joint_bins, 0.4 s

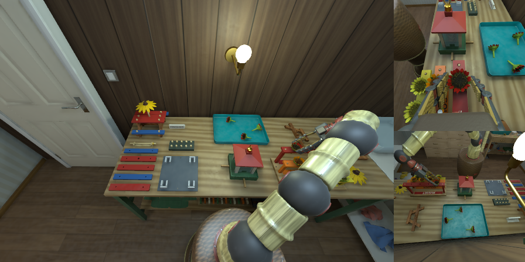R joints 72 48 15 54 21 91 -146, 325 -596 206, 21 53 -83, 93 -36 1, 57. Torso joints 236. Base. Camera 48 154 927, 63 -23 -74, -35 -94 0

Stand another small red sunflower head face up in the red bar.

128 128 128 128 128 128 128 139 128 128 128 128
